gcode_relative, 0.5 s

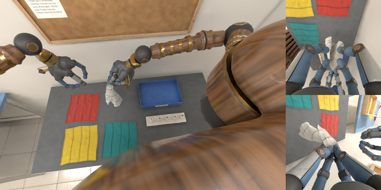R 542 -47 1211, 25 64 -72, 85 21 49, 1, tips 0 -9 182, 10 -1 184, -2 12 184, -11 2 184. L 606 111 1243, -10 -25 -96, 91 37 -19, 40, tips 0 30 179, 30 0 179, 0 -30 178, -29 0 178. Base. Head -28 64. Camera 93 -29 1862, 38 -20 -90, -46 -89 0

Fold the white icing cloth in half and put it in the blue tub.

T1 G91 G1 X-1.6 Y-3.2 Z3.7 A-8.0 B3.1 C-0.2 S0.0
T2 G91 G1 X4.8 Y12.6 Z-36.5 A-11.4 B4.5 C-0.6 S40.1
